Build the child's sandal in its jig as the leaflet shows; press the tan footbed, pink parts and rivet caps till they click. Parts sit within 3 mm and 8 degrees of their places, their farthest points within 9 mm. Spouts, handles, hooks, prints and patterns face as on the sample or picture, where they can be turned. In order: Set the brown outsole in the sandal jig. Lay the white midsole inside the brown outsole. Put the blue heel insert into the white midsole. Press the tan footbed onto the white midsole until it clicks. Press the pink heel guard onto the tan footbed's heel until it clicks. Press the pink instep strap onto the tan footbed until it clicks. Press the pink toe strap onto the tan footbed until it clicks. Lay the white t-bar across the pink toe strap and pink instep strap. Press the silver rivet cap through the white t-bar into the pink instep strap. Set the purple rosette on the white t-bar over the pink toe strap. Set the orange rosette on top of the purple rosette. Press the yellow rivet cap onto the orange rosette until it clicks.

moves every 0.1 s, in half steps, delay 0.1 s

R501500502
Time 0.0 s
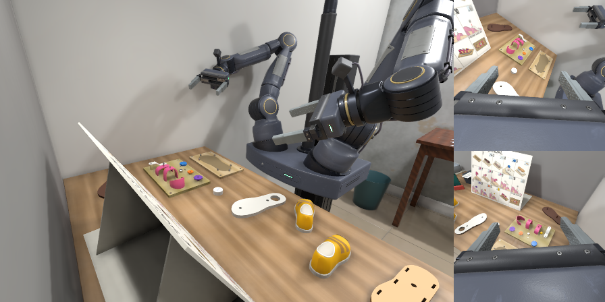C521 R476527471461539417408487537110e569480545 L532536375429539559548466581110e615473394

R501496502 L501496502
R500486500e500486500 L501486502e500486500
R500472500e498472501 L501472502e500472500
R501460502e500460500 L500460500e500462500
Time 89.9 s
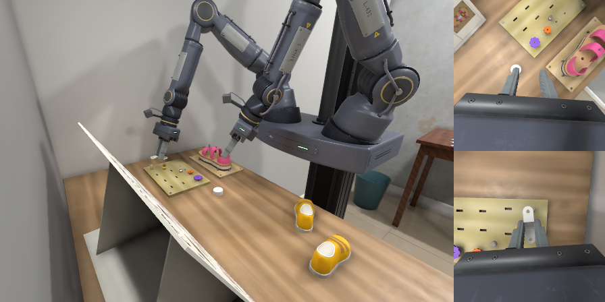C521 R435587444473592471427500568017e479460479 L498570412451586511522500598035e553447390

R543472510500460500500
R547478512500460500500
R550480515500462500500
R550484515501462498500
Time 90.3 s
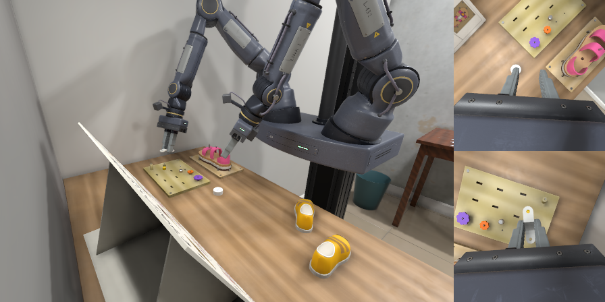C521 R444581447482592465410499544017e483456486 L498570412451586511522500598035e553447390

R552486514501462498500
R552488514500462500500
R552488515500462500500
R552490515500462500500
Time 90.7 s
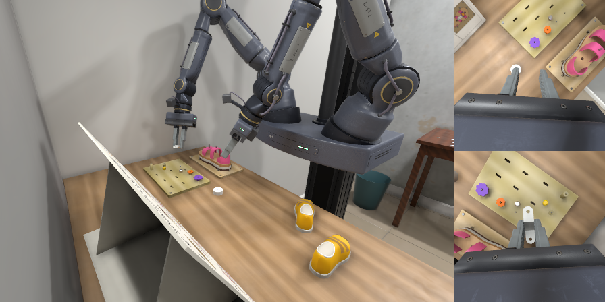C521 R455579450493592462401500516017e486453491 L498570412451586511522500598035e553447390

R552492515500462500500
R552494515500462500500
R553496518501462498500
R553496518501462498500
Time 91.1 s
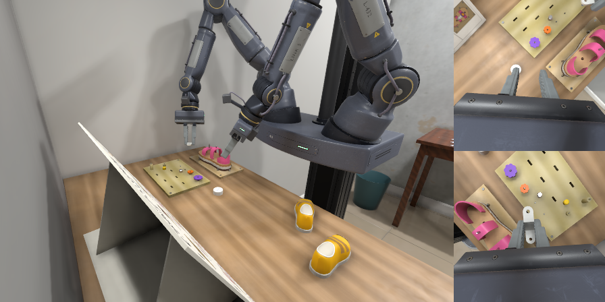C521 R466577453504592461401499488017e489451494 L498570412451586511522500598035e553447390

R553496518500460500500
R551498517500462500500
R551500517500462500500
R551502517500464500500
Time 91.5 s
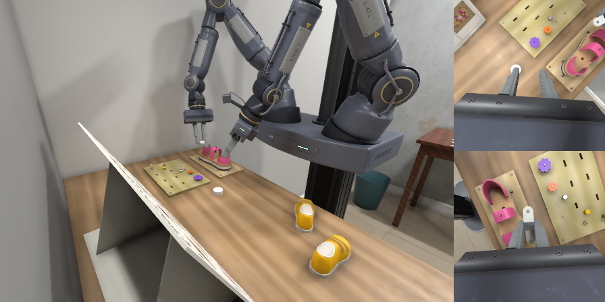C521 R477577457516592464409500460017e490450496 L498570412451586511522500598035e553447390

R546502514500468500500
R534504512500474500500
R523504508501482498500
R513502505
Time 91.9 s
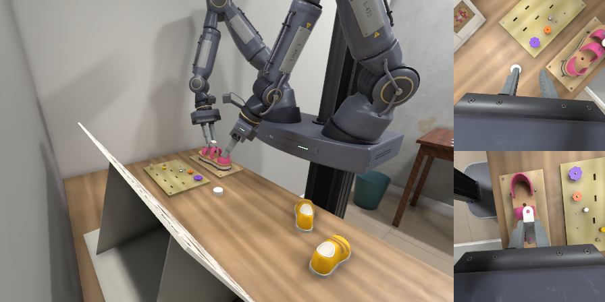C521 R485578460523592468420500440017e490450497 L498570412451586511522500598035e553447390

R504498499502498501500
R503498499
hold
hold
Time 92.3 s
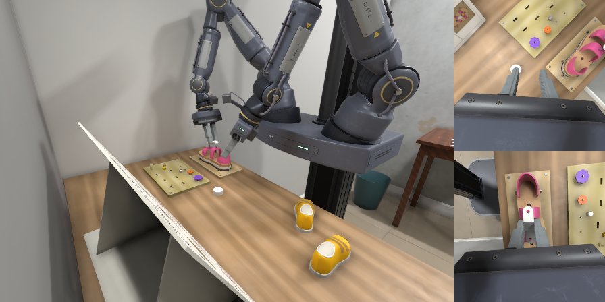C521 R486578461524592470421500439017e490450496 L498570412451586511522500598035e553447390

R502500501
R502502501
R500508500497502501500
R500514500
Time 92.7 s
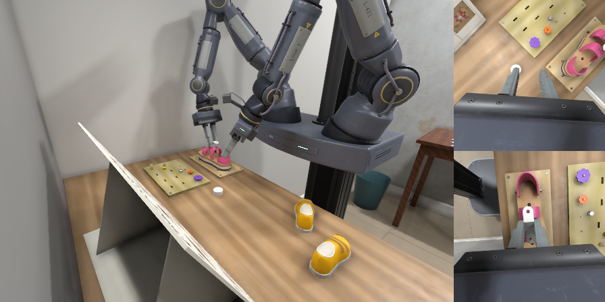C521 R486579461524592469421500439017e489451496 L498570412451586511522500598035e553447390

R502518501
R503520499
R503516499
R502512501
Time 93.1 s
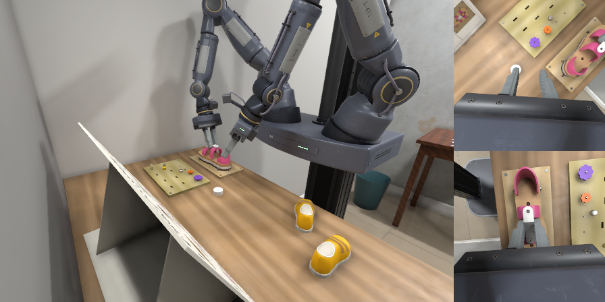C521 R486584461523592469421500439017e486454497 L498570412451586511522500598035e553447390

hold
hold
hold
R502502501500500500511 L494502504500504500500
